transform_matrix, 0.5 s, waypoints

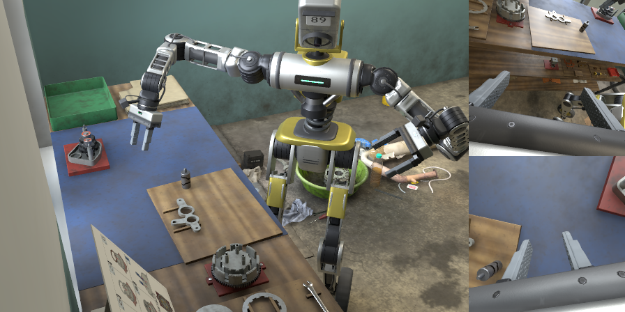R 380 -512 984, 34 -15 -93, -41 -91 0, 48. L 397 256 1070, 24 -78 -57, -91 -39 16, 110. Base. Camera 1705 242 1864, -81 -26 -53, -30 95 -2
right matrix: 0.845 -0.410 0.344 0.380 -0.380 -0.912 -0.155 -0.512 0.377 0.000 -0.926 0.984; gripper: 0.048
left matrix: 0.351 -0.906 0.239 0.397 -0.480 -0.393 -0.784 0.256 0.804 0.161 -0.573 1.070; gripper: 0.110
base: 0.000 0.000 0.000

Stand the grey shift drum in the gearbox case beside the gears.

right matrix: 0.810 -0.487 0.328 0.405 -0.450 -0.874 -0.185 -0.346 0.376 0.002 -0.927 0.959
left matrix: 0.351 -0.906 0.239 0.397 -0.480 -0.393 -0.785 0.256 0.804 0.161 -0.572 1.070
